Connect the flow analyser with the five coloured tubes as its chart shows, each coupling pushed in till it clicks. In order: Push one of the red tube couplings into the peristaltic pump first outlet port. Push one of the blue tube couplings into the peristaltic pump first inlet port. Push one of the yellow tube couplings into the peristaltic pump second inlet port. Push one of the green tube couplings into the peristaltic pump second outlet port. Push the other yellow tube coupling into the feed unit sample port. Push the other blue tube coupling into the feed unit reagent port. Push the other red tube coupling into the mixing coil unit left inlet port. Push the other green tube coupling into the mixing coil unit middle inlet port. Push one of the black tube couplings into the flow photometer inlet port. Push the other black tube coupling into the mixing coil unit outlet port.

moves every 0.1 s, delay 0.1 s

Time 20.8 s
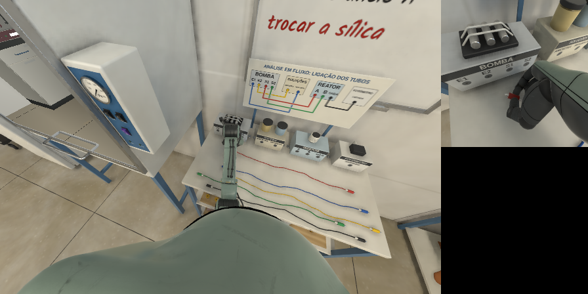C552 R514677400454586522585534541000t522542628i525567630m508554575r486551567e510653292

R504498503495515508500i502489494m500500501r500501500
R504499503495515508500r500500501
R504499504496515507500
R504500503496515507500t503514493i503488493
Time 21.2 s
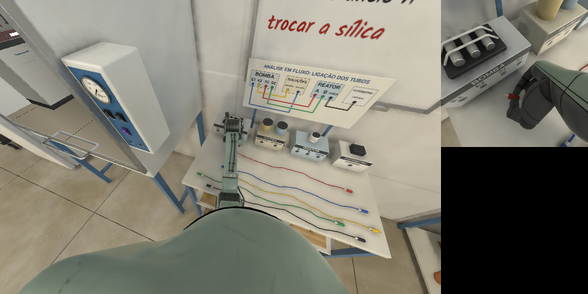C552 R515676402450582528587546518000t522541628i525567630m508554575r486552566e511650297

R504500503496515508500t503512494i502489494
R504500504496515508500
R504500505495515507500
R504500505496515507500
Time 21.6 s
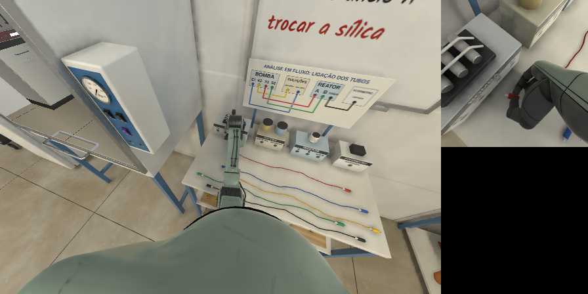C552 R517676404448578536582557494000t523541628i525567630m508554576r486552567e512647301

R504501505496515507500t502514493i502488493
R504502506496514508500t503516491i503485491
R504503507496513507500t502513494i502489494
R503504507496511506500t503515492i503487492
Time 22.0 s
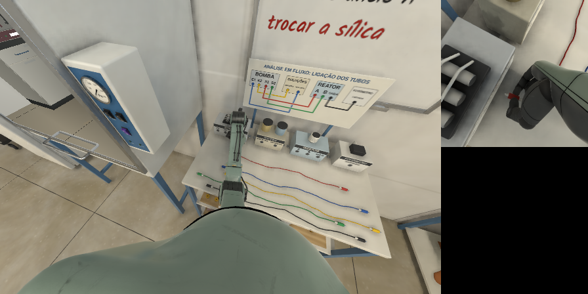C552 R519677407449574543571565472000t523541628i525567630m508554576r486552567e514643306

R501503505498507503500t503518491i503484491
Rt503517491
Rt502513493i500488493m500500499
Rt502512494i501489494
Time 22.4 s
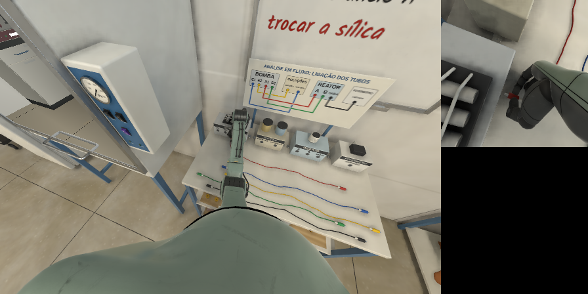C552 R519678409450573546563567462000t523542628i526567630m508554576r486552567e515641309

hold
R501500503498499501500m500500501
R502500506495498503500
R502500507
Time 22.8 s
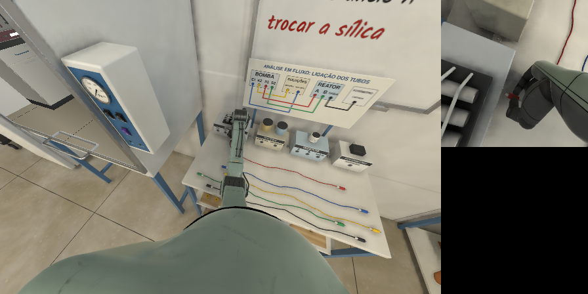C552 R519678409449573545563567462000t523541628i525567631m508554575r486552567e516640310

R503500506
R503499506
R503498506t502513494i502488493
R504499508501501499500t503516492i503485491
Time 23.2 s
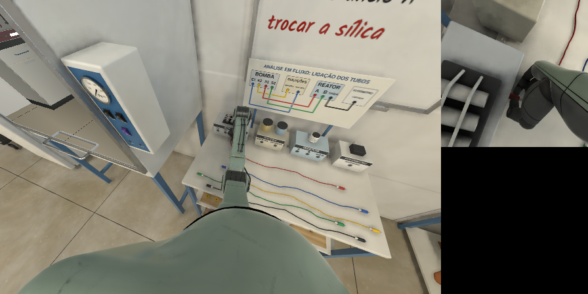C552 R520678412447574542562567460000t522542628i525567631m508554576r486552567e517636314

R504500510502502499500t504518490i504483489
R503500511503503498500t505521488i504480487
R503499510504504497500t506523486i505478484
R504499509504503498500t507525484i506476482
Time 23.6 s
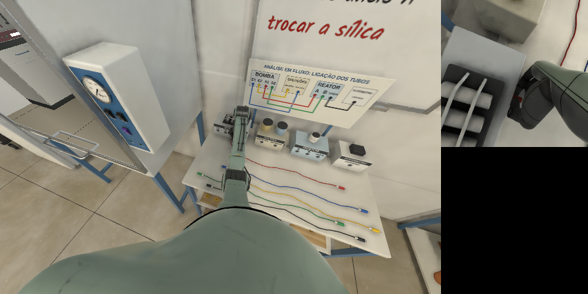C552 R521678414449574544562567460000t521542627i524568631m508554576r486552567e517636315

Rt506525485i506475481
hold
hold
R503498506
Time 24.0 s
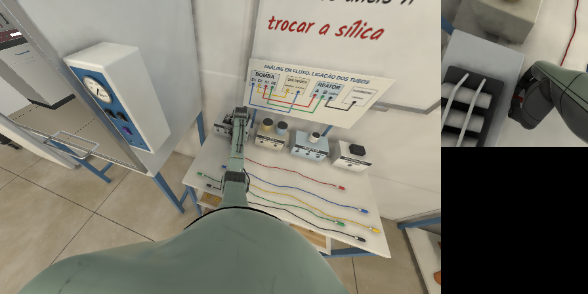C552 R522678415451573548563567460000t519543627i524568631m508554576r486552567e516637314

R502497505
hold
R504498506
R504499507
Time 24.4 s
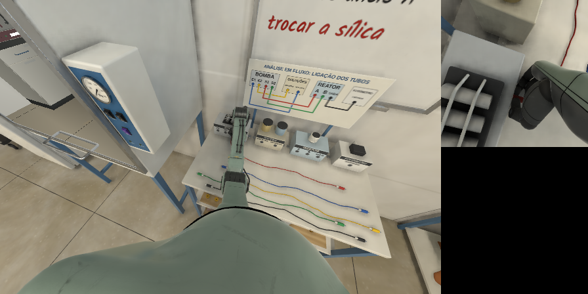C552 R521678414452573548562567460000t519543627i524568631m508554576r486552567e516637313

R504500508
R503500509
R502500509
hold
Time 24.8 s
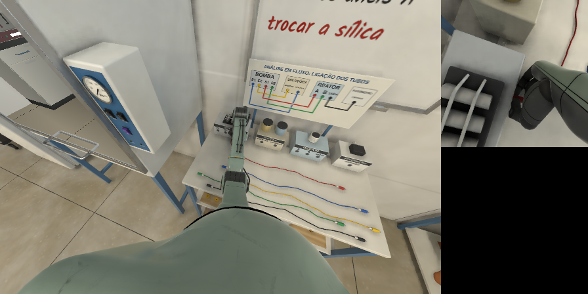C552 R522678415451573548563567460000t519543627i524568631m508554576r486552567e516637314

R502499508
hold
R503499508
hold
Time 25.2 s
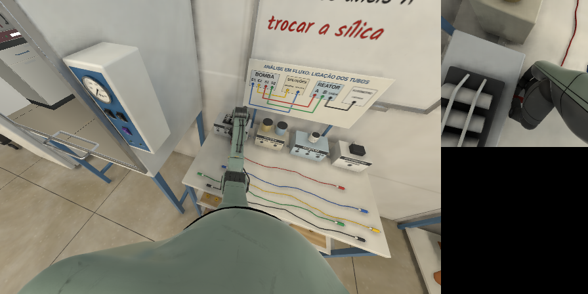C552 R521678415452573548562567460000t519543627i524568631m508554576r486552567e516637314

hold
R502498507
R502497506
R503497506
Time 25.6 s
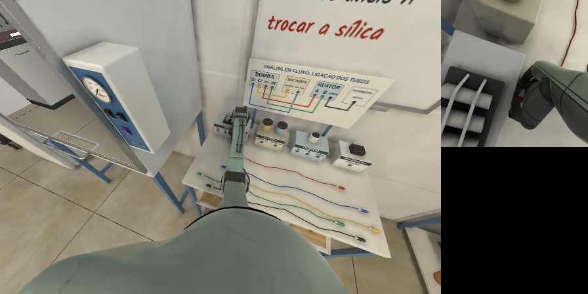C552 R521678415452573548562567460000t519543627i524568631m508554576r486552567e516637314

R504498507
R504499508
R504500508
R503501509
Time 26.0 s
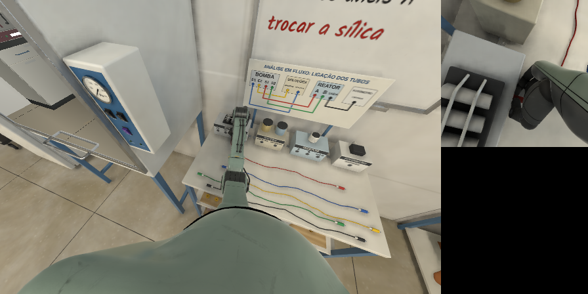C552 R522678415451573548562567460000t518543627i524568631m508554576r486552567e516637314

R502501509
R501499509
R501498509
R502498509
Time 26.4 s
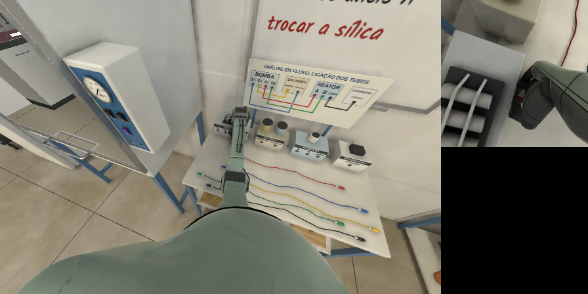C552 R521678415452573548562567460000t518543627i524568631m508554576r486552567e516637314

R503499509
hold
hold
R501499503
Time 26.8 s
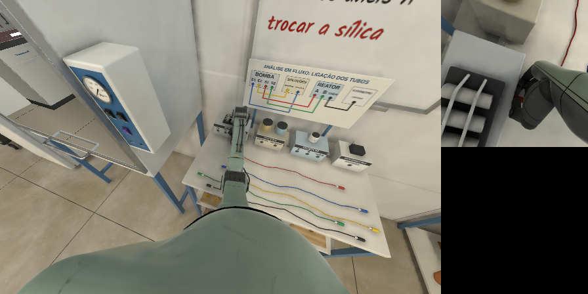C552 R522678415452573548562567460000t518543627i524568631m508554576r486552567e516637314

R499499497
R497500491
R496500488
R496500491t505521487i505478484m500500499
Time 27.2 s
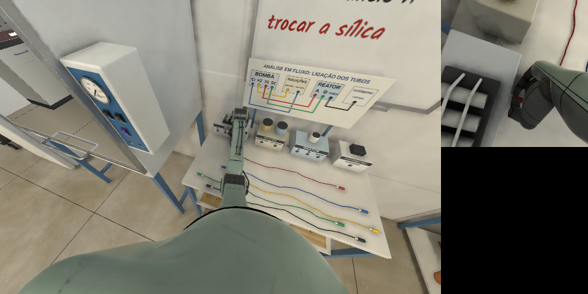C552 R520678411452573548563567461000t520543627i524568631m508554576r486552567e515639311

Rt504518490i504481487m500501497r500501498
Rt504514493i503485490
Rt503510495i502488493m500500499r500500499
Rm500499501r500500501
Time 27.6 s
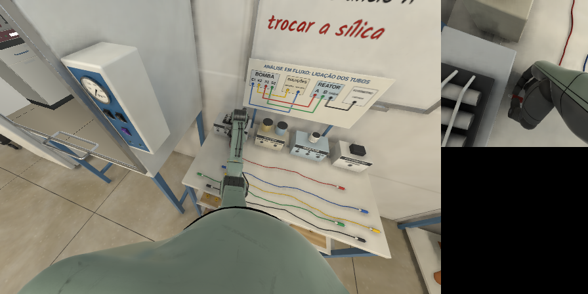C552 R520678410452573548563567461000t520542628i526567631m508555573r487553565e515640309

R499499498498499495500
R499499496496498488500
R499500496496497485500t503514493i503486491m500500501r500499501
R498500496496497484500t504517491i504484489
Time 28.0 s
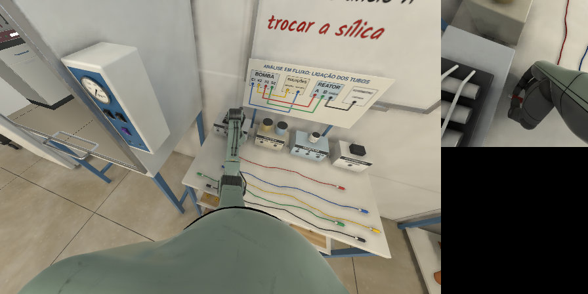C552 R520678409459580544571558460000t520542628i524567631m508554574r486553567e513640310

R498500495496497484500t504519489i504481487m500500501
R498500495496497484500t505522487i505479485
R498500495495497484500t505524485i505477483
R498500496495497484500t505525484i506476482
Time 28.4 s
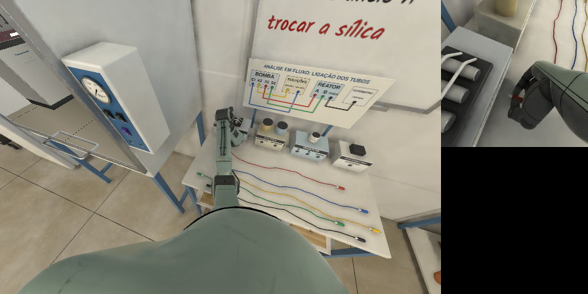C552 R520679407478590537584537461000t520542628i524567631m508554575r487552567e506640311

R497501496496497484500
R497501495496497484500
R498501495496497484500
R498501495496498485500
